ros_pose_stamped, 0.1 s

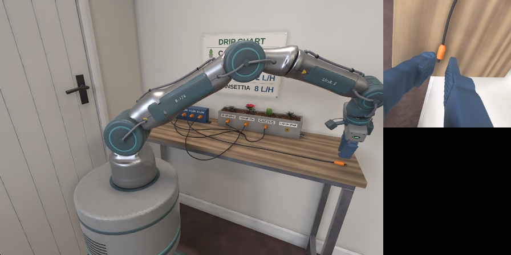R 461 -631 69, 37 0 -93, 93 5 37, 19. Base. Camera -389 -491 432, 80 48 -37, 51 -86 -1
pose: {position: {x: 0.4613, y: -0.6306, z: 0.0693}, orientation: {x: 0.675, y: 0.713, z: 0.131, w: 0.138}}
gripper: {position: 0.0185}
base: {forward: 0.0000, left: 0.0000, turn_left: 0.000}

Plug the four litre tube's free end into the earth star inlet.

pose: {position: {x: 0.4618, y: -0.6304, z: 0.0694}, orientation: {x: 0.675, y: 0.712, z: 0.128, w: 0.142}}
base: {forward: -0.0001, left: 0.0000, turn_left: 0.000}
